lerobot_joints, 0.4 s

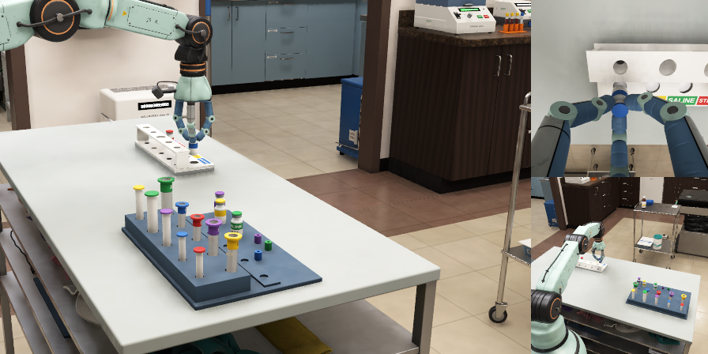R joints -10 66 33 -1 75 -50, 686 121 85, 0 0 -100, 50 87 0, 12, tips 0 -14 146, 13 7 146, -12 6 146. Torso joints 302. Base. Camera 6 -1468 540, 46 83 -31, 88 -48 2
{"j1.pos": -9.9, "j2.pos": 66.2, "j3.pos": 33.0, "j4.pos": -1.2, "j5.pos": 74.9, "j6.pos": -50.0, "grip.pos": 9, "thumb_x.pos": 0.0, "thumb_y.pos": -14.1, "thumb_z.pos": 145.6, "index_x.pos": 13.2, "index_y.pos": 7.2, "index_z.pos": 145.7, "middle_x.pos": -11.6, "middle_y.pos": 6.4, "middle_z.pos": 145.6, "t1.pos": 301.9, "forward.pos": 0.0, "left.pos": 0.0, "turn_left.pos": 0.0}

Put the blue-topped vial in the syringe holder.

{"j1.pos": -9.6, "j2.pos": 67.5, "j3.pos": 31.7, "j4.pos": -0.6, "j5.pos": 74.8, "j6.pos": -50.4, "grip.pos": 0, "thumb_x.pos": 0.0, "thumb_y.pos": -2.7, "thumb_z.pos": 140.6, "index_x.pos": -0.9, "index_y.pos": -0.6, "index_z.pos": 137.1, "middle_x.pos": 2.4, "middle_y.pos": -0.8, "middle_z.pos": 137.6, "t1.pos": 302.0, "forward.pos": 0.0, "left.pos": 0.3, "turn_left.pos": 0.0}
